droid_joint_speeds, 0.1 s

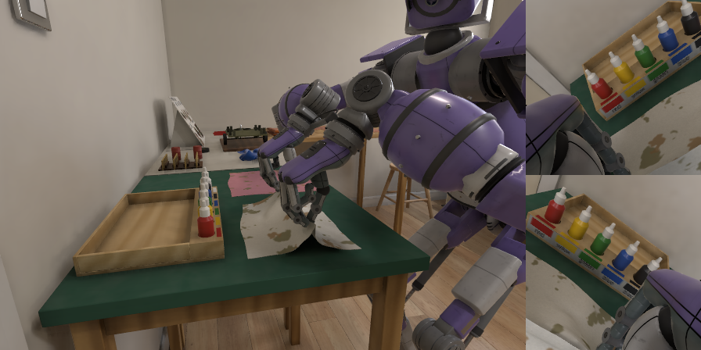R joints 100 37 -75 130 36 -103 87, 474 -72 53, 2 0 -100, 99 -11 2, 0, tips 16 27 123, 22 42 123, 6 41 123, -10 43 56. L joints 77 40 -45 130 33 -97 53, 495 119 55, 2 0 -100, -99 11 -2, 0, tips 16 -29 123, 22 -43 123, 5 -42 122, -10 -43 56. Torso joints 308. Base. Camera 677 544 259, -26 -93 -26, -96 28 -3

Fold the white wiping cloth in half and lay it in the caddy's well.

[0.04, -0.01, 0.04, 0.00, 0.06, -0.03, -0.02, 1.00, 0.000, 0.000, 0.000, 0.000, 0.000, 0.000, 0.000, 0.000, 0.000, 0.000, 0.000, 0.000, 0.05, -0.02, 0.02, 0.00, 0.05, -0.05, -0.01, 1.00, 0.000, 0.000, 0.000, 0.000, 0.000, 0.000, 0.000, 0.000, 0.000, 0.000, 0.000, 0.000, 0.000, 0.000, 0.000, 0.00]
